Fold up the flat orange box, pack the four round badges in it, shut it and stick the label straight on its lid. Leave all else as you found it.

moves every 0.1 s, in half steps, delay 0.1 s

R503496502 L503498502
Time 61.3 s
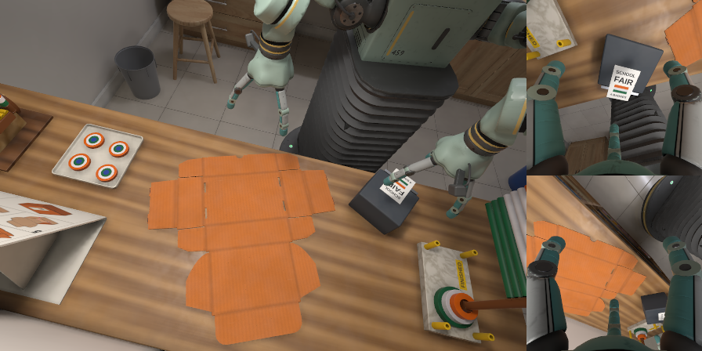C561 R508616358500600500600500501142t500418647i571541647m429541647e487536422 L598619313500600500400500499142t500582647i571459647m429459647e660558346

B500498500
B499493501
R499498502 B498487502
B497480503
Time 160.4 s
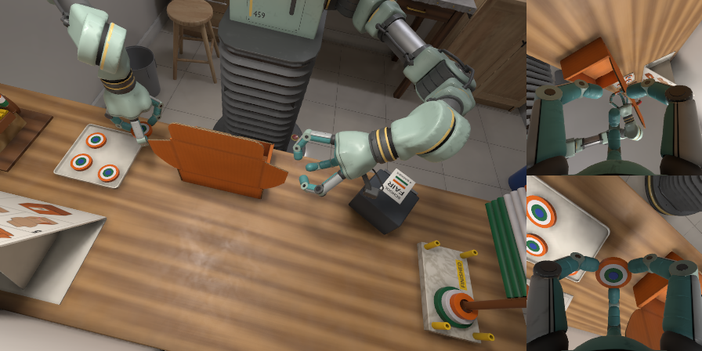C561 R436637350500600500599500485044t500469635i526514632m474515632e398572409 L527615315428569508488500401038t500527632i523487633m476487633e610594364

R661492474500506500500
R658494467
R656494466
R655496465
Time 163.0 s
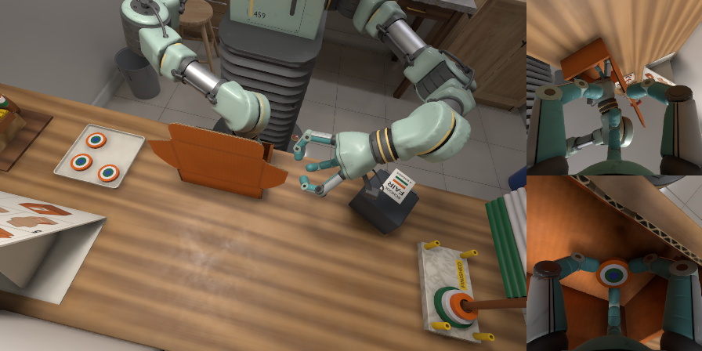C561 R496657337500600500598500480045t500469634i526515633m473515633e442587381 L527615315428569508488500401038t500527632i523487633m476487633e610594364

R499488504t500497500i502501501m498501501
R500488503t500496500i503502502m497501502
R499480502t500495504i507504508m493504508
R499444504t500495505i506503506m495503506
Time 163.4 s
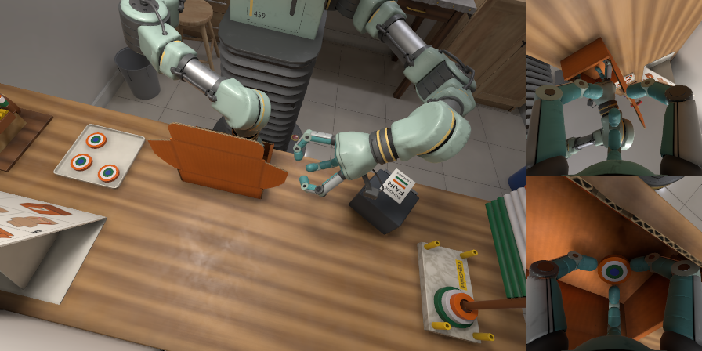C561 R496656337500600500598500480052t500465635i529517635m471517635e442586381 L527615315428569508488500401038t500527632i523487633m476487633e610594364

R495404507t500498504i503502504
R475384511
R446396521
R403434529
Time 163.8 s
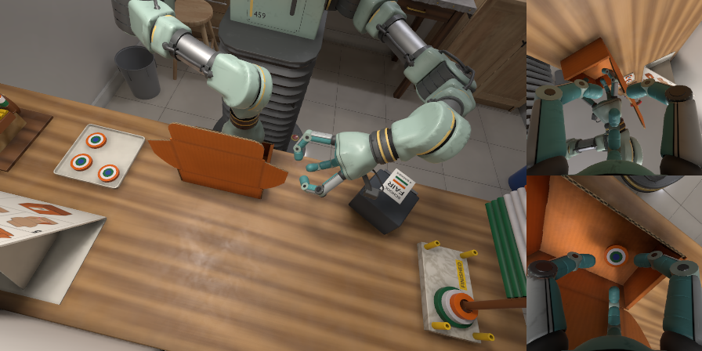C561 R493638338500600500598500480061t500462640i534520640m466519640e438574383 L527615315428569508488500401038t500527632i523487633m476487633e610594364

R369470537
R346494538t500499501
R343498538
R343500538
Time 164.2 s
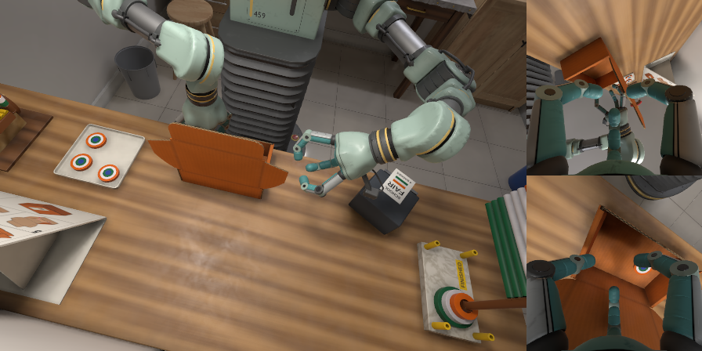C561 R471634344500600500598500480061t500462640i533520640m466519640e422571391 L527615315428569508488500401038t500527632i523487633m476487633e610594364

R345502532
R347508509
R349516481
R357526450
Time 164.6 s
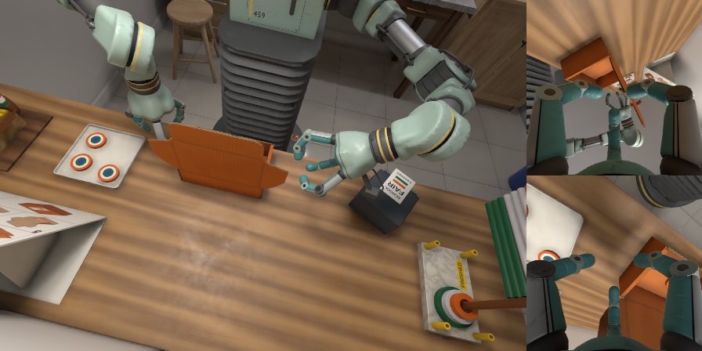C561 R442636348500600500598500480061t500461641i533520640m466519640e402572404 L527615315428569508488500401038t500527632i523487633m476487633e610594364

R366532430
R377532420
R385530423
R417520444
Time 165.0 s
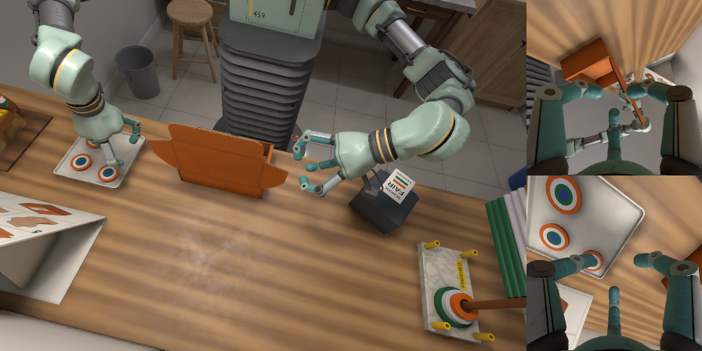C561 R417642335501600501598500480061t500461641i533520640m466519640e401576405 L526615315428569508489500401038t500527632i523487633m476487633e610594364

R458510473
hold
hold
R503496502
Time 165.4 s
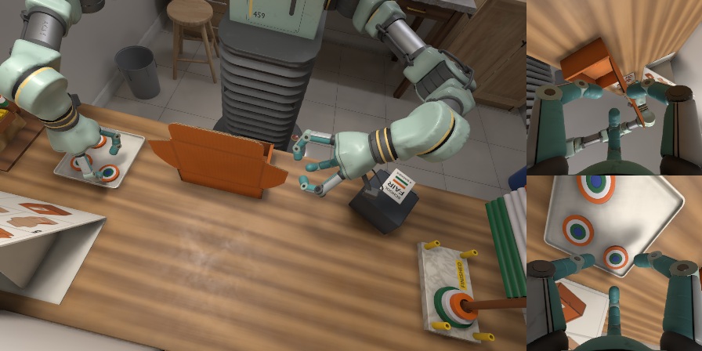C561 R409644330500600500598500480061t500461641i533520640m466519640e405578400 L527615315428569508488500401038t500527632i523487633m476487633e610594364

hold
R503514500500486500500
R503536500500468500500
R503556500500462500500
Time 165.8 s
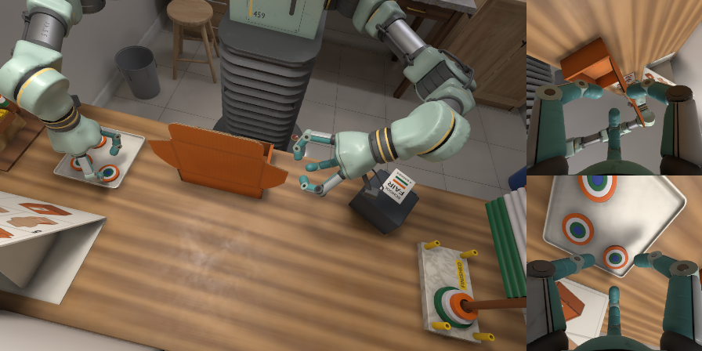C561 R409645329500600500599500484061t500461641i533520640m466519640e405579400 L527615315428569508488500401038t500527632i523487633m476487633e610594364

R503560500500472500500
R502552501498486499500
R500538503
R499520504
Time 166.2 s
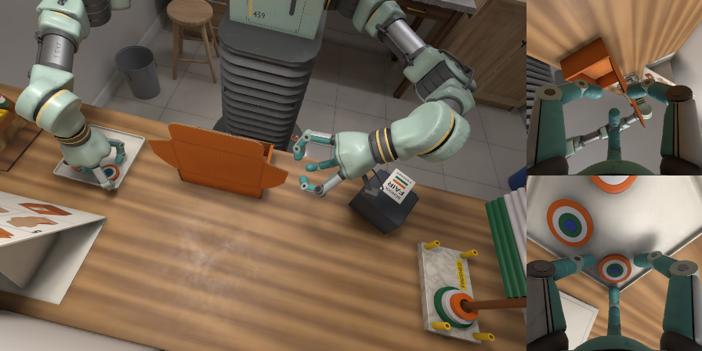C561 R410656329500600500600500501061t500461641i533520640m467519640e406585399 L527615315428569508488500401038t500527632i523487633m476487633e610594364

R501512506
R502512504502500501500
Ri500499500
hold
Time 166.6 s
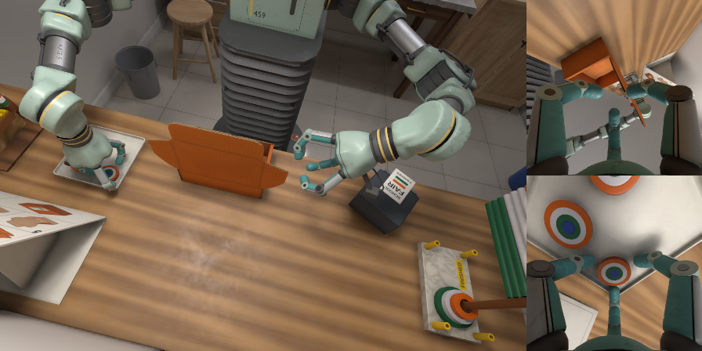C561 R410656329499600499600501501061t500461640i533519640m467519640e406586399 L527615315428569508488500401038t500527632i523487633m476487633e610594364

R499510504t500501499i498499498m501499498
Rt500507495i491495493m508495493
R499510504t500512493i489494493m510494493
R502508504i490494495m509494495
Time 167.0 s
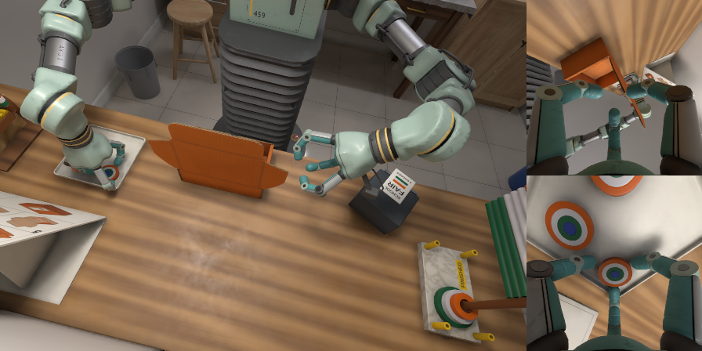C561 R409657329499600500600501501051t500465637i528516635m472516636e406586399 L527615315428569508488500401038t500527632i523487633m476487633e609594364

Rt500505499i502501500m498501500
Rt500499503i497498499m502499499
Rt500502502i493496496m507496497
Rt500505501i489493495m511493495
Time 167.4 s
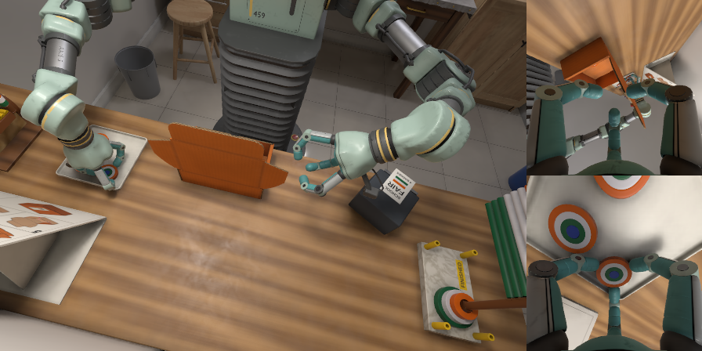C561 R409657329499600500600501501047t500468636i527516634m473516634e406587399 L527615315428569508488500401038t500527632i523487633m476487633e610594364

Ri490495496m510494496
Rt500509495i488494493m512494493
Rt500510493i488494494
hold
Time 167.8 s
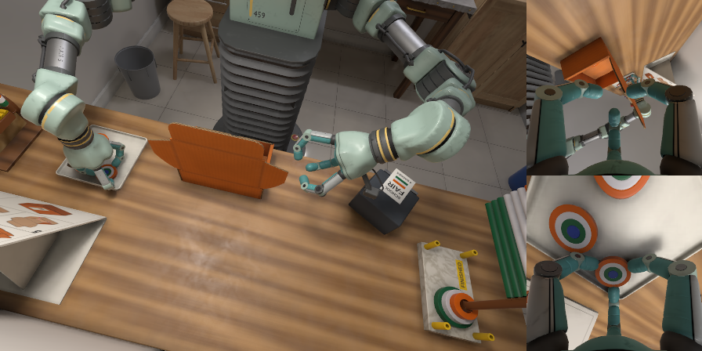C561 R409658329499600500600501501044t500468635i525514633m474514633e406587399 L527615315428569508488500401038t500527632i523487633m476487633e610594364

hold
hold
R501462506
R507426507
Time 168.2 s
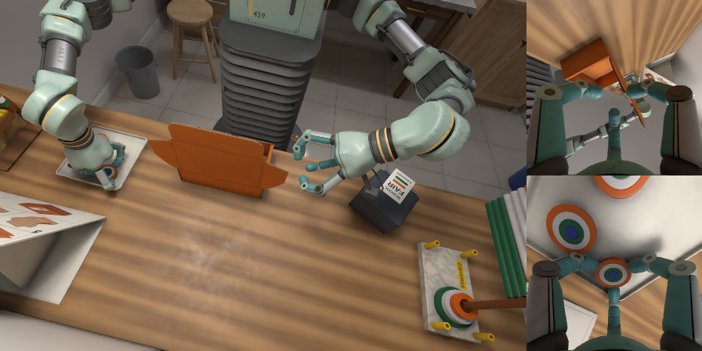C561 R410658329500600500600500501044t500468634i525514633m474514632e406587399 L527615315428569508488500401038t500527632i523487633m476487633e610594364

R525398520500506500500
R551404539500510500500
R582428561500516500500
R606454575500520500500
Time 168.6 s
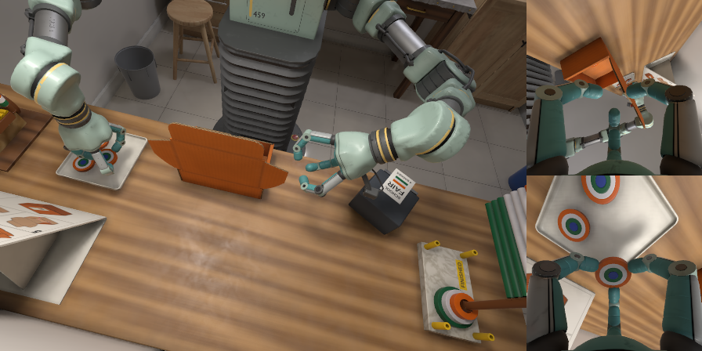C561 R418640334499600499600501496044t500468634i525514633m474514632e402575404 L527615315428569508488500401038t500527632i523487633m476487633e610594364

R621474581501522498500
R630480575501520498500
R639486552501516498500
R646488525501512498500
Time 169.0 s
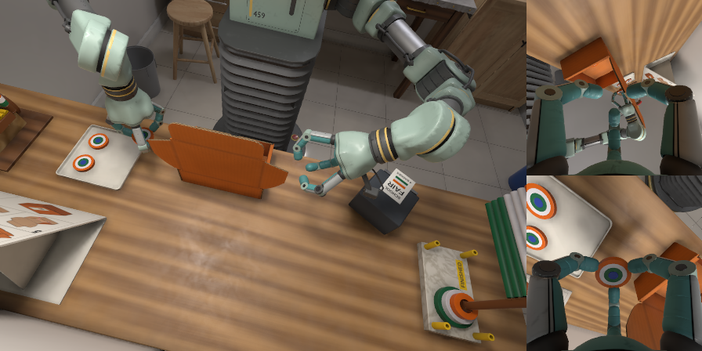C561 R441636347499600499599500483044t500468634i525514633m474514632e401572406 L526615315428569508488500401038t500527632i523487633m476487633e610594364

R650492496
R649494476
R649498466
R639506466
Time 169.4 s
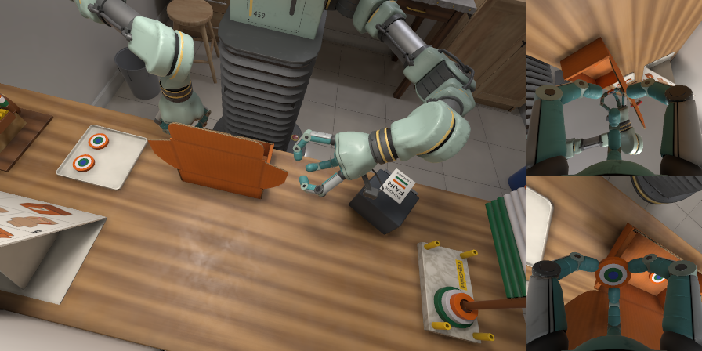C561 R465636345500600500598500480044t500468634i525514633m474514632e412572396 L527615315428569509488500401038t500527632i523487633m476487633e610594364

R601534476
R558566484
R519592494
R502594497
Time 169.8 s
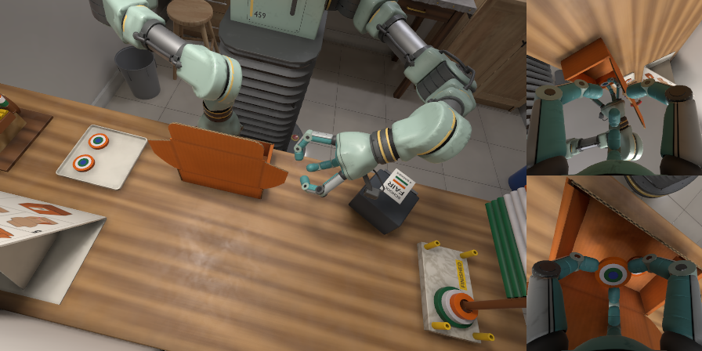C561 R482644340500600500598501480044t500468634i525514633m474514632e429576386 L527615315428569508488500401038t500527632i523487633m476487633e610594364

R497570500
R499540502
R500520503
R499516502
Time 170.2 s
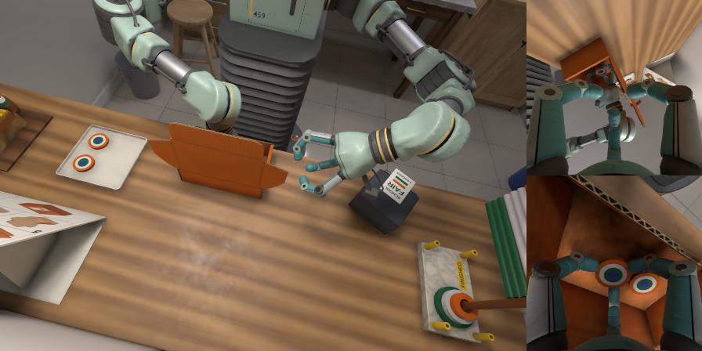C561 R482656339500600500598500480044t500468634i525514633m474514632e429586385 L527615315428569508488500401038t500527632i523487633m476487633e610594364

hold
Rm512494495
hold
hold
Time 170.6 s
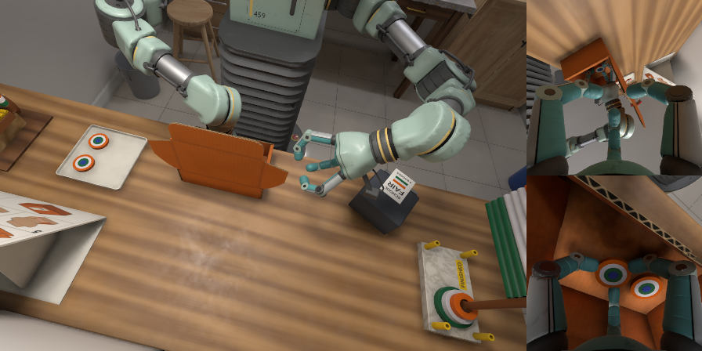C561 R482658339500600500598500480044t500468634i525514633m474514632e429587385 L527615315428569508488500401038t500527632i523487633m476487633e610594364

R499494504t500504498i494497497m506497498
R499492504t500499500i499500500m501500500
R499490502t500498502i501500500m499500500
R499490502t500498503i502501500m498501500
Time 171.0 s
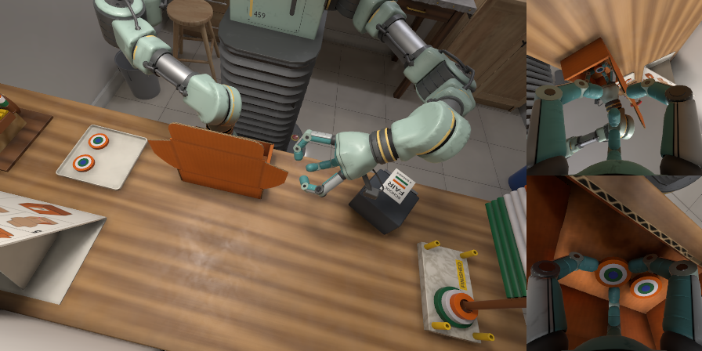C561 R482657339500600500598500480047t500466635i526515633m473515633e429587385 L527615315428569508488500401038t500527632i523487633m476487633e610594364

R499488502t500496506i503502502m497502502
R499482504t500493507i507504508m494504507
R499446504t500495504i506504507
R497408508t500499500
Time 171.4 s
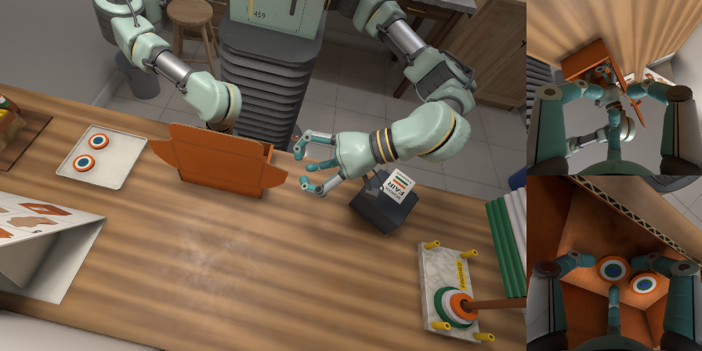C561 R482655340500600500598500480059t500461641i532518638m468518638e429586385 L527615315428569509488500401038t500527632i523487633m476487633e610594364

R482384512t500499500
R459392520500502500500t500501499
R417428527t500501499
R381468533
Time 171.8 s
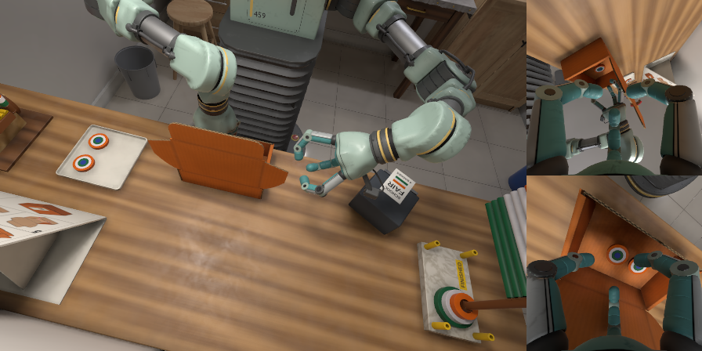C561 R478636342500600500598500480062t500461641i534520640m466519640e426574388 L527615315428569508488500401038t500527632i523487633m476487633e610594364

R356494540
R351500541
R351504537500502500500
R352508532500506500500
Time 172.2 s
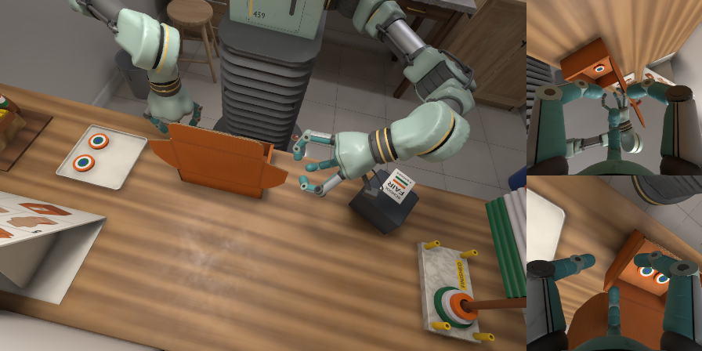C561 R453635348500600500598500479061t500462640i534520640m466519640e408572400 L526615315428569508488500401038t500527632i523487633m476487633e610594364

R352514525502512501500
R352520518500516503500e443508563
R353526514500518503500
R353526511499518502500
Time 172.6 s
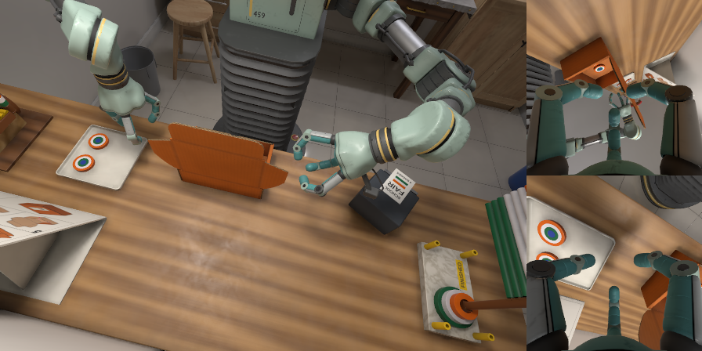C561 R425638353500600500596500472061t500462640i534520640m466519640e393574414 L527615315428569508489500401038t500527632i523487633m476487633e610594364

R351526512500520500500
R360524511500518500500
R405516509500512500500
R458506504499506502500
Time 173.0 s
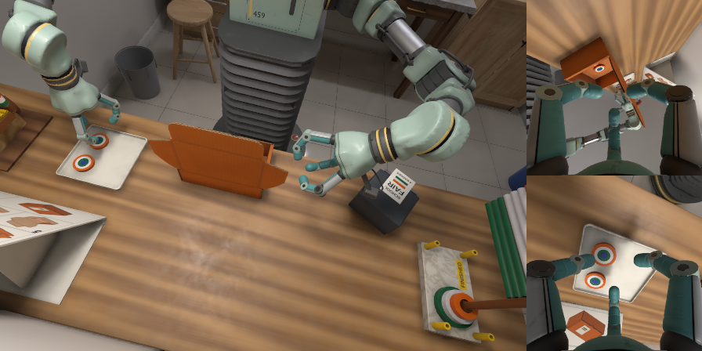C561 R397643355501600500592499460061t500462640i534520640m466519640e385577424 L526615315428569508488500401038t500527632i523487633m476487633e610594364

hold
R503496502
hold
R502498501500496500500
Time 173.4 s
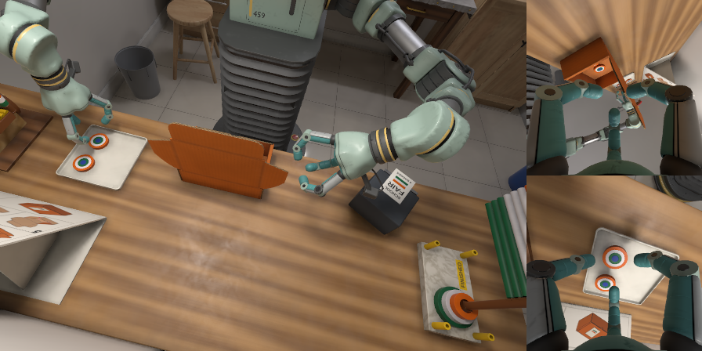C561 R396644355500600500592500460061t500462640i534520640m466519640e385578425 L527615315428569508488500401038t500527632i523487633m476487633e610594364

R502502501500476500500
R503506500500452500500
R503508500500436500500
R503508500500432500500
